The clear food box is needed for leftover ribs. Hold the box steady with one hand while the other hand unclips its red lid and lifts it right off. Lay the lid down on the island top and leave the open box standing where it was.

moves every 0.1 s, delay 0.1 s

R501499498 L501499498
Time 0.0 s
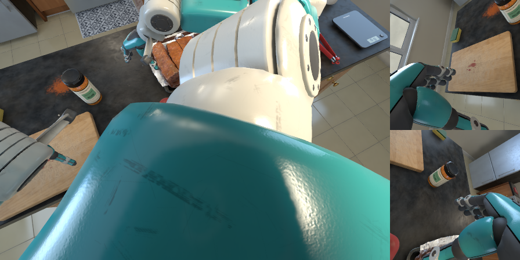C569 R466582327500600500406500533064t510492581i514569582m503570583r492570580l481569568e536549316 L434576268500600500594500467063t510508581i514431582m503430583r492430580l481431568e431540212 E429569

E510495
E536483
E568467
E595455
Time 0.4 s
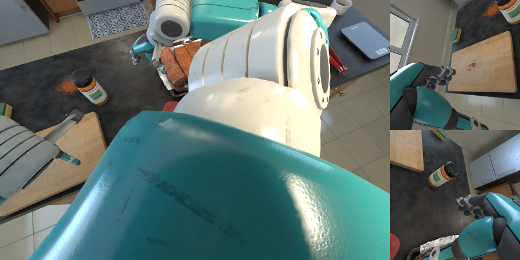C567 R473583328500600500409500541064t510492581i514569582m503570583r492570580l481569568e543550312 L437577273500600500591500459063t510508581i514431582m503430583r492430580l481431568e429541217 E434566

E604450
E592456
E562470
L500500498
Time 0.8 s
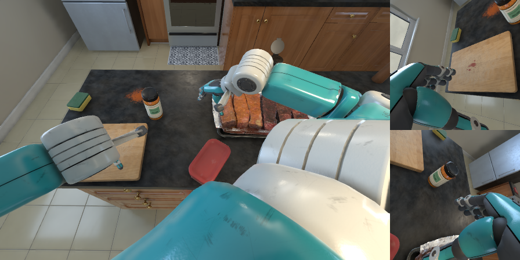C554 R515586327500600500435500576064t510492581i514569582m503570583r492570580l481569568e571553282 L458580292500600500565500424063t510508581i514431582m503430583r492430580l481431568e428544245 E459554

hold
hold
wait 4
Lt500502499i500498499
Lt500507497i500492496m500495498r500498499l500499499
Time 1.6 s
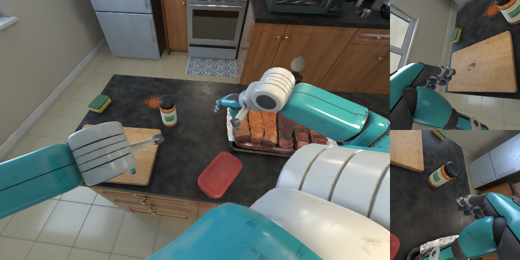C553 R519586326500600500438500579064t510492581i514569582m503570583r492570580l481569568e573553278 L461580294500600500561500421063t510508581i514431582m503430583r492430580l481431568e428544248 E462553

Lt499512493i500486492m500489494r500492496l499495497
Lt499514491i500486491m500484490r500487492l499492494
Lt500511492i500489491m500489492r500487491l499488490
Lm500492493l499489489
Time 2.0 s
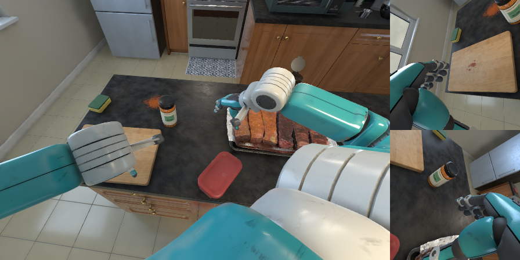C553 R519586326500600500438500579064t510492581i514569582m503570583r492570580l481569568e573553278 L461580294500600500561500421063t509520574i514417574m503418576r492420575l481426564e428544248 E462553

Lt501503497r500494495
Lr500496497
Lt499500499
L501500498500501499500t499500499
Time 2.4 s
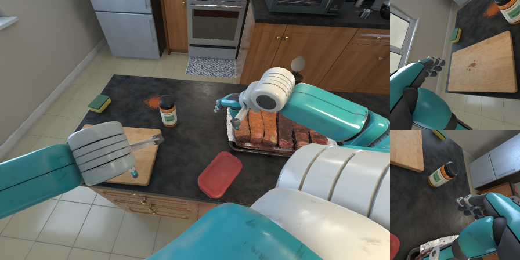C553 R519586326500600500438500579064t510492581i514569582m503570583r492570580l481569568e573553278 L461580294500600500561500421063t510525570i514413570m503413571r492412569l480417554e428544248 E462553

L504503498499502497500t500500499
L508508498498505494500
L514514499496508491500
L520518498495511487500
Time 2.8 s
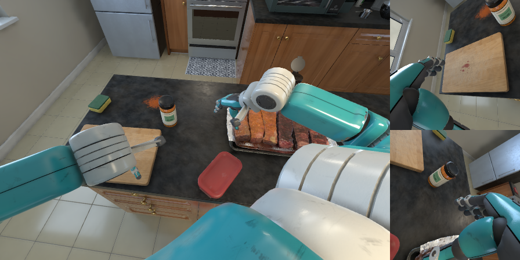C553 R519586326500600500438500579064t510492581i514569582m503570583r492570580l481569568e573553278 L463583294506600497557494418063t510525569i514413570m503412571r492412568l480417554e428546248 E462553

L525520497495513483500e503511498
L530521496496514479500e503512497
L534521495498515475500e504516496
L538520495500515472500e505520494
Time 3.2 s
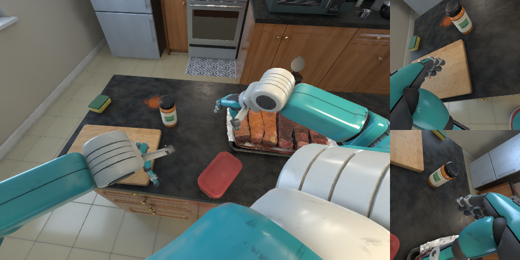C553 R519587326500600500438500579064t510492581i514569582m503570583r492570580l481569568e573553278 L476592293530594487536476410063t510525569i514413570m503412571r492412568l480417554e430551247 E462553

L539516495502513469500e507521493
L539511496505511467500e508522492
L537506498508507465500e509523490
L532502500512502464500e510523489
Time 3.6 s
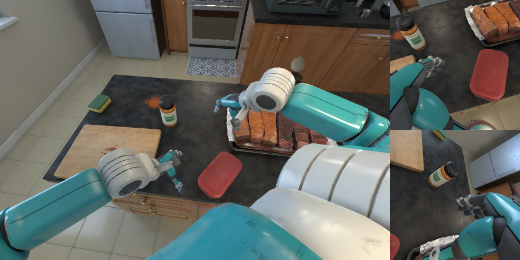C553 R519586326500600500438500579064t510492581i514569582m503570583r492570580l481569568e573553278 L495598291571568482503471404063t510525569i514413570m503412571r492412568l480417554e433562242 E462553

L524499503515496465500
L515497506517490468500
L506497507518484471500
L496500507518478475500e514520484
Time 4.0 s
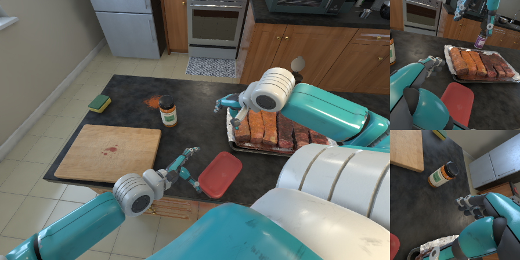C553 R519587326500600500438500579064t510492581i514569582m503570583r492570580l481569568e572553278 L503597294594535500504490401063t510525569i514413570m503412571r492412568l480417554e436569238 E462553

L486503505517473480500e514520483
L478508502516469485500e514517484
L472512498514467491500e514515484
L469515493511466495500e515513484
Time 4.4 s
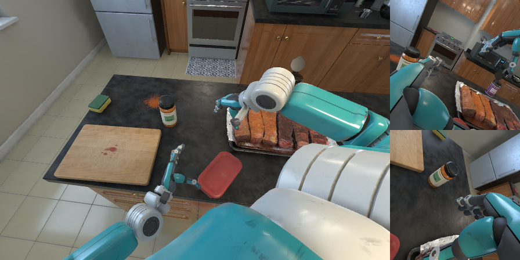C553 R519586326500600500438500579064t510492581i514569582m503570583r492570580l481569568e572553278 L496599298590505543542508410063t510525569i514413570m503412571r492412568l480417554e441577231 E462553

L468517488508466498500e514512485
L469518483505467501500e513510486
L471518480503470504500e512508487
L474516478501473506500e511506488
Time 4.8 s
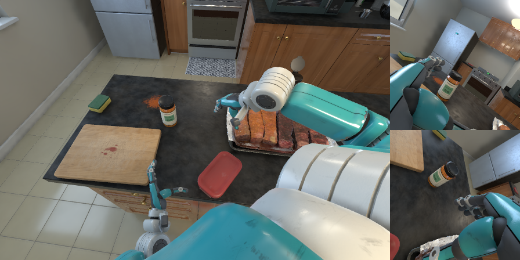C553 R519586326500600500438500579064t510492581i514569582m503570583r492570580l481569568e572553279 L480607293556498583582516445063t510525569i514413570m503412571r492412568l480417554e448583222 E462553

L478513478500477506500e509505490
L483511480499481505500e507504492
L488508483499486504500e506503494
L492505488499491503500e504501496
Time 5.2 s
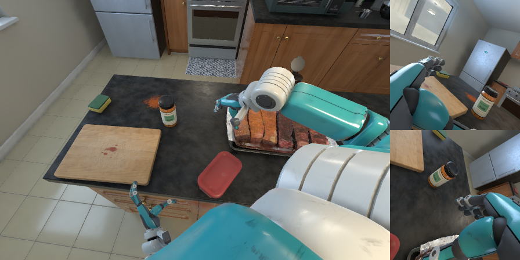C553 R519586326500600500438500579064t510492581i514569582m503570583r492570580l481569568e572553279 L473612286532502595592522468063t510525569i514413570m503412571r492412568l480417554e451584219 E462553

L495502493500495502500
hold
hold
hold
hold
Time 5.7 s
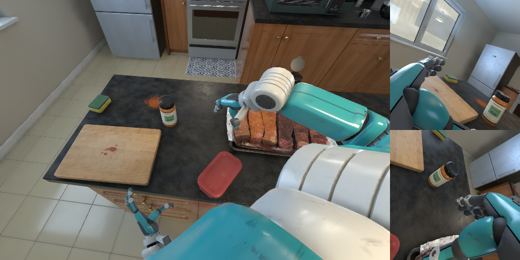C553 R519586326500600500438500579064t510492581i514569582m503570583r492570580l481569568e572553279 L471613284526503597593525474063t510525569i514413570m503412571r492412568l480417554e452585218 E462553

L500499498
L500499497
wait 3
R500499499
R500499501502502502500
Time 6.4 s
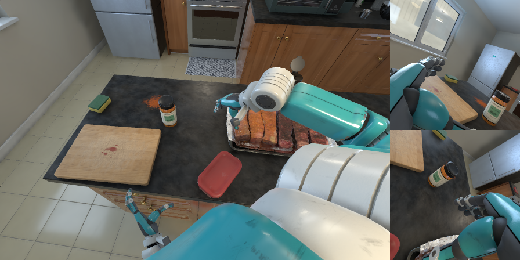C553 R519586326500600500438500579064t510492581i514569582m503570583r492570580l481569568e572553279 L471613284526503597593525474063t510525569i514413570m503412571r492412568l480417554e452585218 E462553

R501500505506504505500e501504494
R502500510511507509500e502506489
R504498513516510513500e502509484
R507496514520511516500e502512479
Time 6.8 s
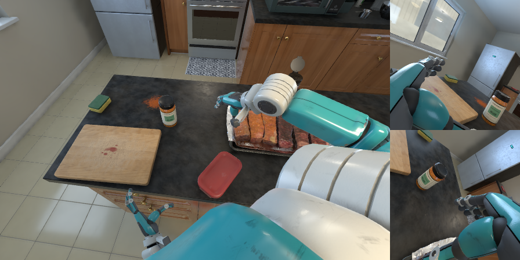C553 R520587330491599512445485582064t510492581i514569582m503570583r492570580l481569568e573555276 L471613284526503597593525474063t510525569i514413570m503412571r492412568l480417554e452585218 E462553

R510494512523509517500e502512474
R512492506526506517500e500512470
R512491496526502515500e499511466
R510493484525496513500e498510463
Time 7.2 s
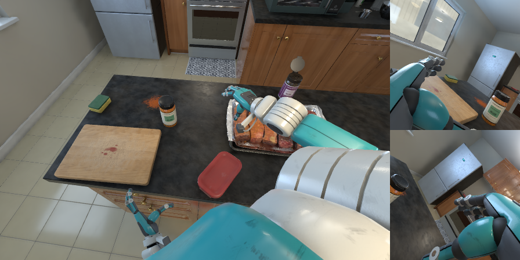C553 R524583335469581549464442573064t510492581i514569582m503570583r492570580l481569568e573561262 L471613284526503597593525474063t510525569i514413570m503412571r492412568l480417554e452585218 E462553

R507497473522490509500
R502502462517485505500e494504463
R498508455512481502500e492502464
R496514450506479500500e491500467
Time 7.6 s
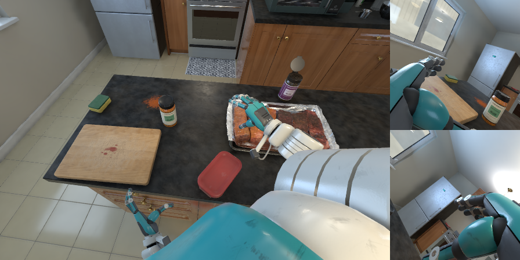C553 R525583324454564561461423551064t510492581i514569582m503570583r492570580l481569568e572563250 L471613284526503597593525474063t510525569i514413570m503412571r492412568l480417554e451585218 E462553

R496517450501479498500e491498471
R496518453497480496500e492497476
R496517459495483496500e493497481
R498512469495488497500e495498487
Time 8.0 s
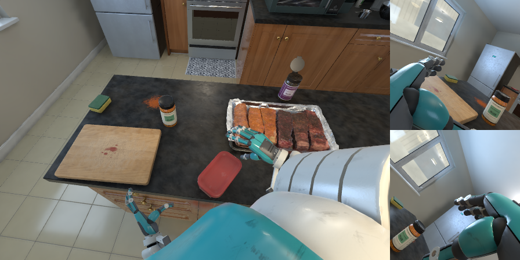C553 R523591302440567543444426537064t510492581i514569582m503570583r492570580l481569568e567562235 L471613284526503597593525474063t510525569i514413570m503412571r492412568l480417554e452585218 E462553

R499507481496493498500e497498492
R499503492498497499500
hold
R499499499
